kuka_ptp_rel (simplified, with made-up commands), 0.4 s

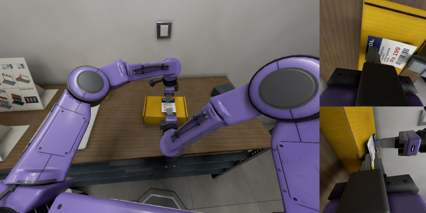R joints 132 -10 40 123 8 88 -143, 504 7 98, 95 11 -30, 30 4 95, 12. L joints 112 0 52 57 -27 -86 -15, 607 20 88, 4 1 -100, -99 -11 -4, 0. Torso joints 717. Base. Head 7 49. Camera 126 10 579, 65 8 -76, 12 -99 0

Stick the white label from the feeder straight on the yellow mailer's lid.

R: PTP_REL {A1 7.73, A2 14.94, A3 2.86, A4 10.93, A5 7.07, A6 -8.63, A7 -6.41}
R: GRIP(19.3)
L: PTP_REL {A1 1.03, A2 1.02, A3 1.98, A4 1.00, A5 0.03, A6 -2.34, A7 2.12}
L: GRIP(0.2)
